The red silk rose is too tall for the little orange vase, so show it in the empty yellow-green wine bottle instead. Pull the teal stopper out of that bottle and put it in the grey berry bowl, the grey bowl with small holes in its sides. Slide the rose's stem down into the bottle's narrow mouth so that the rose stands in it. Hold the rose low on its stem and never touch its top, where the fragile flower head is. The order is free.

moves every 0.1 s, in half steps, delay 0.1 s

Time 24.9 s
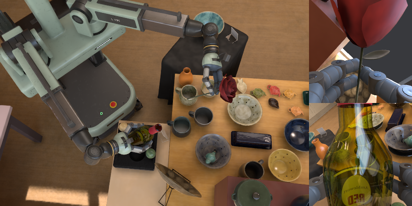C567 R480786335574551545537526411061t500459645i512536646m488537646e420754327 L549746363500520402426434486000t500506645i512492647m488491646e525736432

R539490522500498547500 L527472399498474538500
R532490520500498540500 L521476414499476533500
R524492513500500531500 L514480436498482525500
R515494508500500521500 L508486459499488517500
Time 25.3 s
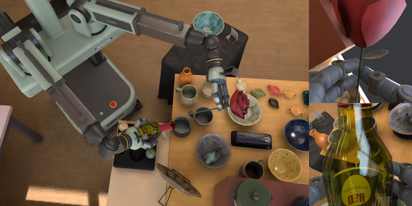C567 R486786338557568546530535411061t500459645i512536646m488537646e434745329 L553742346509522403445420477000t500506645i512492647m488491646e526732417

hold
hold
hold
hold
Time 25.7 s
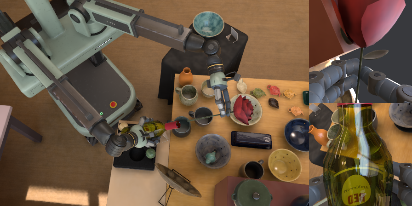C567 R488785339551573546527538411061t500459645i512536646m488537646e440742329 L555741341513522403453416474000t500506645i512492647m488491646e525730412

L495496497500500497500
L490494495500502497500
L480492488499504496500
L473490486498506494500
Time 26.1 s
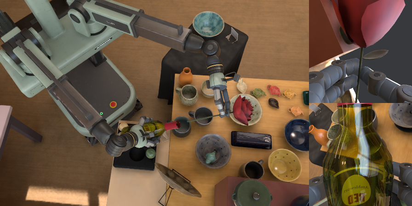C567 R488785339551573546527538411061t500459645i512536646m488537646e440742329 L554740340513522403452416475000t500506645i512492647m488491646e525730412

L467488483499506493500
L465490483499506493500
L461498486
L461508491499504496500
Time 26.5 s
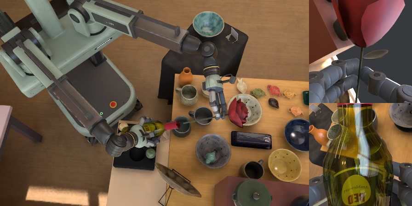C567 R488785339551573546527538411061t500459645i512536646m488537646e439742329 L549739337510521403448418477000t500506645i512492647m488491646e522730410

L458518497
L457526502t500490495m500509496
L452534502500500500500
L447540503500500503500
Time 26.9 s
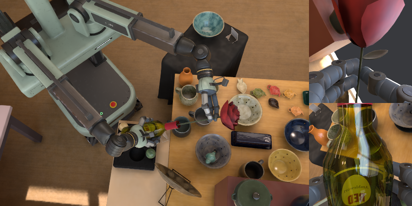C567 R488785339551573546527538411061t500459645i512536646m488537646e439742329 L542742337509520403447418478000t500506645i512492647m488491646e517732410

L442544502501500504500
L439546505501500504500
L441546505501500504500
L444544505501500507500
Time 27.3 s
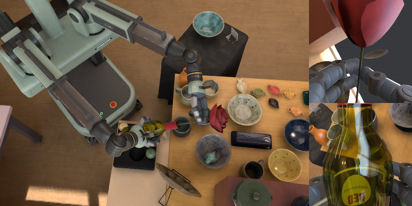C567 R488785339551573546527538411061t500459645i512536646m488537646e439742329 L533750337509521403449417477000t500506645i512492647m488491646e508738411

L451538505501500510500
L459534504500500513500
L466530503500500513500
L469526500502500512500
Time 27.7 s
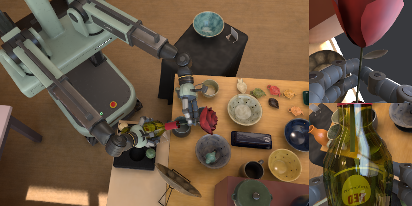C567 R488785339551573546527538411061t500459645i512536646m488537646e439742329 L525757338508522403453415477000t500506645i512492647m488491646e501744412

L474522501501500510500
L480514501501502507500
L488508502
hold
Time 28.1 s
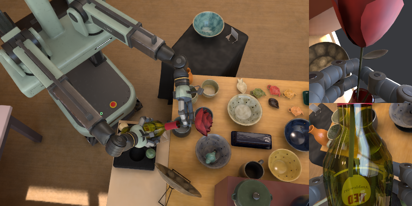C567 R488785339551573546527538411061t500459645i512536646m488537646e439742329 L521761338507522403458412477000t500506645i512492647m488491646e497747413

hold
hold
Lt500492497i500508497m500506498
L498496501500498500500t500497499i500503499m500502499
Lt500501500i500499500m500499500
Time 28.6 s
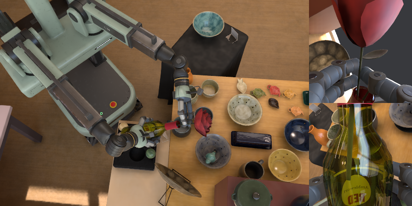C567 R488785339551573546527538411061t500459645i512536646m488537646e439742329 L521761338506523403458412477000t500507645i512492647m488491646e497747413

Lt500503500i500497500m500497500
Lt500505500i500495500m500495500
L500498500t500519499i500482499m500482500
Lt500529500i500472499m500472501
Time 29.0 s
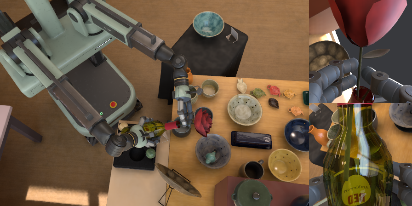C567 R488785339551573546527538411061t500459645i512536646m488537646e439742329 L521761338507523403458412477006t500511645i512488647m488487646e497747413

Lt500529500i500473500m500473501
Lt500519500m500483500
hold
hold
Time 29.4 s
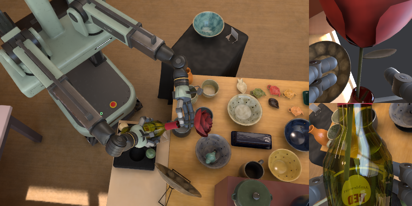C567 R488785339551573546527538411061t500459645i512536646m488537646e440742329 L521761338507523403458412477062t500540645i512461647m488460647e497747413

Lm500499500
hold
hold
hold
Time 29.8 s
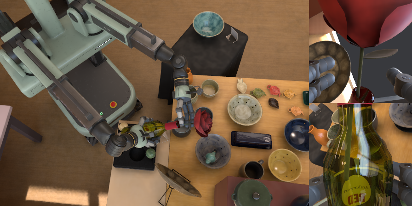C567 R488785339551573546527538411061t500459645i512536646m488537646e440742329 L521761338507523403458412477066t500542645i512459647m488459646e497747413

L498496504
L498494513
L496490529
L495486549
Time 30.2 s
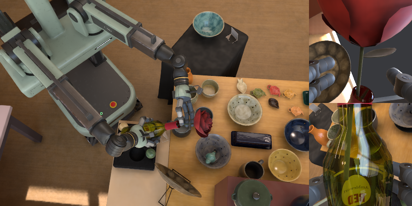C567 R488785339551573546527538411061t500459645i512536646m488537646e440742329 L521761339507523403458412477066t500542645i512459647m488459646e497747413

L494482568
L493478582
R496496498500500497500 L493478587
R490496495501500492500 L494478586
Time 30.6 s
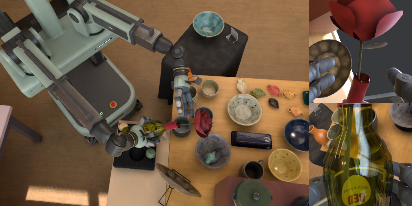C567 R488785339551573546527538411061t500459645i512536646m488537646e440742329 L520758350507523403458412477066t500542645i512459647m488459646e495745422

R482498489499500483500 L496482572
R476498484498502473500 L496484554
R470500481496502464500 L497490531
R466502479498502460500
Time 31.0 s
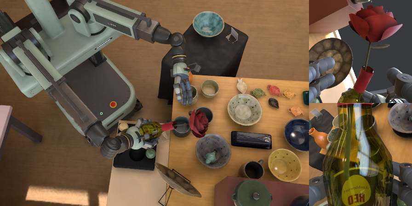C567 R486786338559567546530534411061t500459645i512536646m488537646e435744328 L519755361507523403458412477066t500542645i512459647m488459646e493743432

R462504477498502457500
R462508477498502457500 L498498501
R461512478498502457500
R461516478498502457500
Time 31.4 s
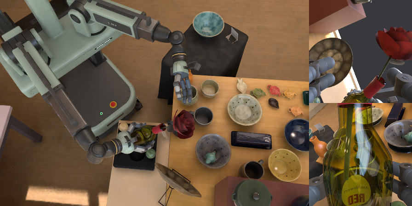C567 R481787334574551544537524410061t500459645i512536646m488537646e422753327 L519755362507523403458412477066t500542645i512459647m488459646e493743434

R461518478498502457500
R461520478498502457500
R462520480498502457500
R462520480501502457500
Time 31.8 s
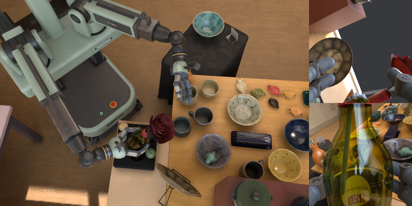C567 R475790330585532543540514410061t500459645i512536646m488537646e411765325 L519755362507523403458412477066t500542645i512459647m488459646e493743434

R463522481499502459500
R466522482499502462500
R471524485498502467500
R477524488499500474500
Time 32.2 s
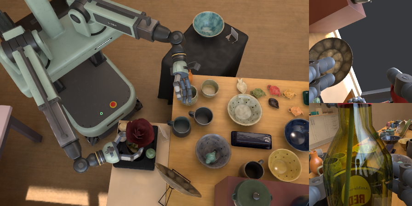C567 R469793327590511542541504409061t500459645i512536646m488537646e403778323 L519755362507523403458412477066t500542645i512459647m488459646e493743434

R486520493500500484500
R492514496
R496506498500500497500
hold
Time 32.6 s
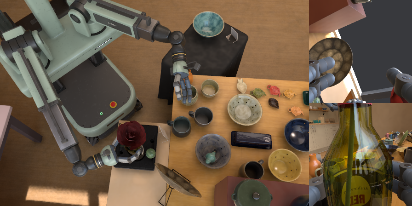C567 R467797326591503541541499409061t500459645i512536646m488537646e400786322 L519755362507523403458412477066t500542645i512459647m488459647e493743434

R500498500
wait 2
R501498502
R501504502498500501500
R503508503
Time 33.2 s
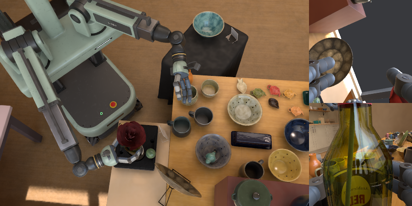C567 R467797326591502542542500409061t500459645i512536646m488537646e400787322 L519755362507523403458412477066t500542645i512459647m488459646e493743434

R503510503497500503500
R501510502
R500510500
R500512500
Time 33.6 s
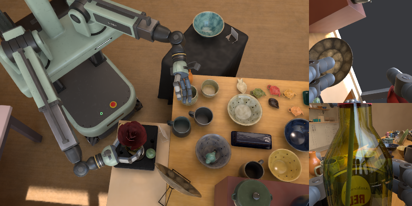C567 R467799326591504541542499409061t500459645i512536646m488537646e401788322 L519755362507523403458412477066t500542645i512459647m488459646e493743434

R500512500
R500512500
R500512500
R500512500
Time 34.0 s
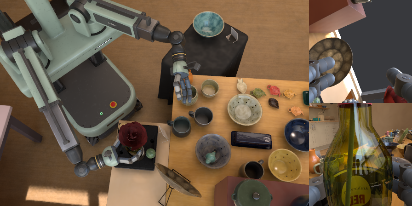C567 R467802326591504541542499409061t500459645i512536646m488537646e401790322 L519755362507523403458412477066t500542645i512459647m488459646e493743434

R498512501
R498512501
R498510501
R500510500
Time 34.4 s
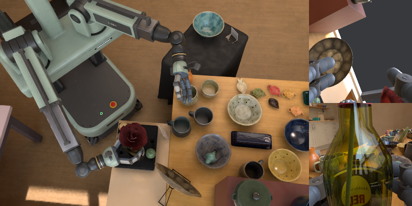C567 R467804326591504541542499409061t500459645i512536646m488537646e401792322 L519755362507523403458412477066t500542645i512459647m488459646e493743434

R500510500
R500512500
R500512500
R500512500
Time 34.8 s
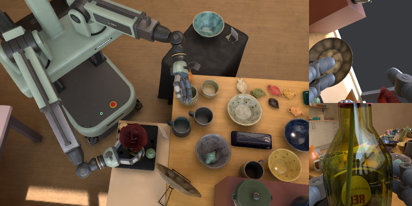C567 R467806326591504541542499409061t500459645i512536646m488537646e401794321 L519755362507523403458412477066t500542645i512459647m488459646e493743434

R500512500
R498512501
R498510501
R500496500
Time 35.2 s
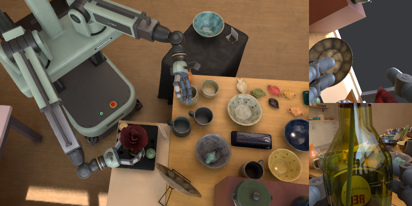C567 R467808326591504541542499409061t500459645i512536646m488537646e401796321 L519755362507523403458412477066t500542645i512459647m488459646e493743434

R500496500
hold
hold
hold
